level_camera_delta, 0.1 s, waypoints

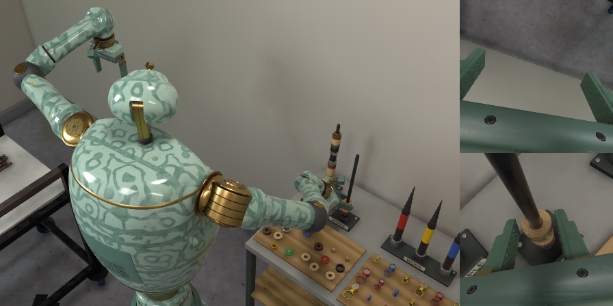R 399 1438 1235, 74 65 16, 22 -1 -98, 41. L -425 1058 1504, 0 100 0, -84 0 54, 110. Base. Camera 1536, -1 69 72, 100 1 0

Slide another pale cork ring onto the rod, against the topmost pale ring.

R470491490501499500500 L500500499 B500500500
